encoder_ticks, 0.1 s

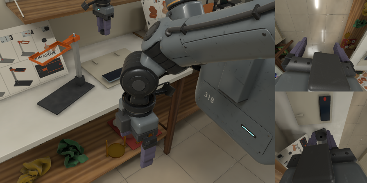R joints 1 142 -75 95 -15 47 -108, 118 -756 276, -1 0 -100, -33 95 0, 36. L joints 144 -1 -114 116 -42 38 -147, 315 -58 304, 0 0 -100, 0 -100 0, 94. Torso joints 512. Base. Camera 511 275 771, -39 -68 -62, -88 47 5
2054,3664,1191,3134,1883,2578,819,36,3688,2034,754,3373,1569,2478,373,94,512,0,0,2048

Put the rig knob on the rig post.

1986,3691,1258,3101,1920,2632,717,26,3687,2035,754,3373,1569,2478,373,94,512,0,0,2048
